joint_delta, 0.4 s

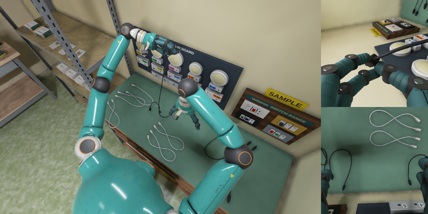R joints 118 40 -52 90 105 -115 -8, 438 -23 335, 0 0 -100, 0 100 0, 126, tips 0 -75 146, 12 74 147, -12 74 147. L joints 105 63 -31 60 -52 78 128, 612 161 538, 26 -93 -27, 14 32 -94, 0, tips 0 8 143, 12 -14 147, -12 4 144. Torso joints 434. Base. Camera 96 -203 1024, 40 38 -83, 61 -79 -7

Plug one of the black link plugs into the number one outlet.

L599458472395478540504500t500484491i500518493m500510494 B500500500
